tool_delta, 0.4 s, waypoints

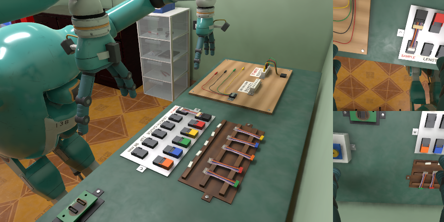R -129 254 425, 0 100 0, 44 0 90, 126, tips 0 -75 146, 12 74 147, -12 74 147. L 124 328 874, 0 100 0, -44 0 -90, 126, tips 0 75 145, 12 -74 147, -12 -74 147. Base. Camera 532, -2 54 84, 100 4 0

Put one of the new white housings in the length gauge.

R500499500 L500501500 B534562450
